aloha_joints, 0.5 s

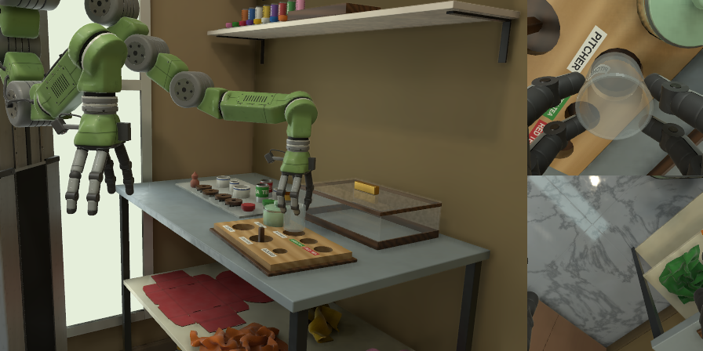R joints 36 -41 72 85 111 159 -15, 323 -374 209, 0 0 -100, 0 100 0, 126, tips 18 -74 147, 18 74 147, -18 74 147, -18 -74 147. L joints -12 40 6 44 145 109 48, 629 84 96, 0 0 -100, 32 95 0, 42, tips 19 28 146, 18 -30 146, -18 -29 146, -18 28 146. Torso joints 842. Base. Camera 737 -1198 429, -15 97 -19, 99 16 3
[-0.203, 0.699, 0.101, 0.760, 2.537, 1.894, 0.845, 0.34, 0.019, 0.028, 0.146, 0.018, -0.030, 0.146, -0.018, -0.029, 0.146, -0.018, 0.028, 0.146, 0.630, -0.711, 1.262, 1.485, 1.931, 2.770, -0.270, 1.00, 0.018, -0.074, 0.147, 0.018, 0.074, 0.147, -0.018, 0.074, 0.147, -0.018, -0.074, 0.147, 0.842, 0.000, 0.000, 0.000]

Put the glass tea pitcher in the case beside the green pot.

[-0.199, 0.697, 0.102, 0.761, 2.536, 1.895, 0.840, 0.22, 0.018, 0.016, 0.143, 0.018, -0.013, 0.141, -0.018, -0.013, 0.142, -0.018, 0.012, 0.142, 0.631, -0.711, 1.262, 1.485, 1.932, 2.770, -0.271, 1.00, 0.018, -0.074, 0.147, 0.018, 0.074, 0.147, -0.018, 0.074, 0.147, -0.018, -0.074, 0.147, 0.842, 0.000, 0.000, 0.000]
